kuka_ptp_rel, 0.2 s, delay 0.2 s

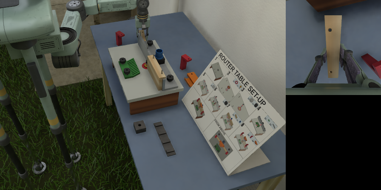R joints -79 93 87 91 87 93 90, 686 310 71, 0 0 -100, -98 21 0, 32. Torso joints 613. Base. Camera 249 -1058 1030, 22 67 -71, 95 -30 1

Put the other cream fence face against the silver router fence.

PTP_REL {A1 0.00, A2 0.05, A3 0.01, A4 0.00, A5 -0.03, A6 0.04, A7 -0.03}
GRIP(22.1)
